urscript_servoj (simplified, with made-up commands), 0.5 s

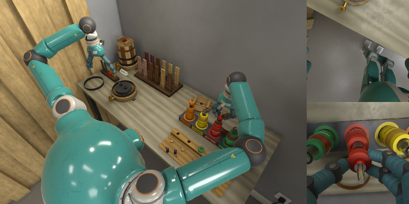R joints 97 53 -67 73 94 -96 -48, 575 -200 1017, 1 3 -100, 0 100 3, 20, tips 0 -18 144, 12 21 146, -12 17 146. L joints 123 111 -79 116 -60 110 -29, 306 399 1173, 0 0 -100, 42 -91 0, 126, tips 0 75 145, 12 -74 147, -12 -74 147. Torso joints 467. Base. Camera -46 -370 1726, 47 51 -72, 70 -72 -5
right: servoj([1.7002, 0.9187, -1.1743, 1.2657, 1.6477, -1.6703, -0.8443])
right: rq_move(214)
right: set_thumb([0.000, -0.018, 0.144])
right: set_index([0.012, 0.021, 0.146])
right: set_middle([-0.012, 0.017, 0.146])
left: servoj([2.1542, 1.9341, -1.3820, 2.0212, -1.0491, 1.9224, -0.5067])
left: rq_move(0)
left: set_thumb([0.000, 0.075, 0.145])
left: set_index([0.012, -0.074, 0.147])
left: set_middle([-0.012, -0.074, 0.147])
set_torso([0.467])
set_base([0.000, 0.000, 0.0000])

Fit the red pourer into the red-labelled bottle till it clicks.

right: servoj([1.6677, 0.9138, -1.2030, 1.2740, 1.6389, -1.6192, -0.8453])
right: rq_move(244)
right: set_thumb([0.000, 0.014, 0.127])
right: set_index([0.012, -0.008, 0.133])
right: set_middle([-0.012, -0.010, 0.133])
left: servoj([2.1504, 1.9301, -1.3857, 2.0187, -1.0515, 1.9189, -0.5080])
set_base([0.000, 0.000, 0.0001])
